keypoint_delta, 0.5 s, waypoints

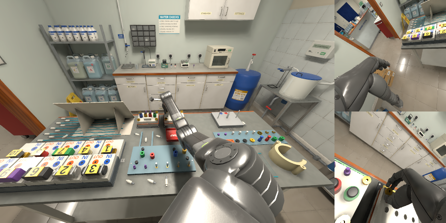R -15 564 734, 1 100 -1, 4 1 100, 20, tips 14 29 124, 24 65 125, 5 64 125, -9 40 58, -22 40 52. L -549 154 -295, 0 100 0, 75 0 -67, 96, tips 15 12 123, 21 -106 124, 4 -106 125, -13 -107 122, -28 -104 102. Base. Head -48 38. Camera 639, 0 61 79, 100 0 0

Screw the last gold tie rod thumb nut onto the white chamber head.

R501500500513500522485499480t501507498i500498499m501498499r499501507l501499506 L501500501500499499500499499 B500500500
